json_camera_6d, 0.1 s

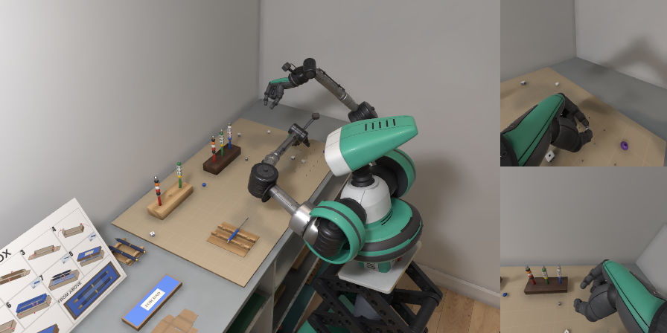R 78 -253 1754, -39 87 29, -58 -48 65, 11, tips 15 29 124, 15 66 126, 6 43 74, -10 40 66, -21 39 60. L 245 -102 1913, 51 48 71, 50 51 -70, 1, tips 15 -33 124, 17 -56 125, 6 -43 72, -10 -40 64, -21 -39 58. Base. Camera 1092, 1 -81 -58
{"right": {"position": [0.078, -0.253, 1.754], "rotation": [-0.712, -0.085, -0.697, -0.582, -0.482, 0.654], "gripper": 0.011, "thumb": [0.015, 0.029, 0.124], "index": [0.015, 0.066, 0.126], "middle": [0.006, 0.043, 0.074], "ring": [-0.010, 0.040, 0.066], "little": [-0.021, 0.039, 0.060]}, "left": {"position": [0.245, -0.102, 1.913], "rotation": [0.698, -0.716, -0.014, 0.505, 0.506, -0.699], "gripper": 0.001, "thumb": [0.015, -0.033, 0.124], "index": [0.017, -0.056, 0.125], "middle": [0.006, -0.043, 0.072], "ring": [-0.010, -0.040, 0.064], "little": [-0.021, -0.039, 0.058]}, "base": [0.000, 0.000, 0.000]}

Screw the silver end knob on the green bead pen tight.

{"right": {"position": [0.078, -0.253, 1.754], "rotation": [-0.712, -0.085, -0.697, -0.582, -0.483, 0.654], "gripper": 0.011, "thumb": [0.015, 0.029, 0.124], "index": [0.015, 0.066, 0.126], "middle": [0.006, 0.043, 0.074], "ring": [-0.010, 0.040, 0.066], "little": [-0.021, 0.039, 0.060]}, "left": {"position": [0.203, -0.096, 1.885], "rotation": [0.627, -0.775, 0.075, 0.631, 0.449, -0.633], "gripper": 0.000, "thumb": [0.016, -0.045, 0.120], "index": [0.018, -0.045, 0.121], "middle": [0.006, -0.043, 0.069], "ring": [-0.010, -0.040, 0.061], "little": [-0.020, -0.039, 0.055]}, "base": [0.000, 0.000, 0.000]}
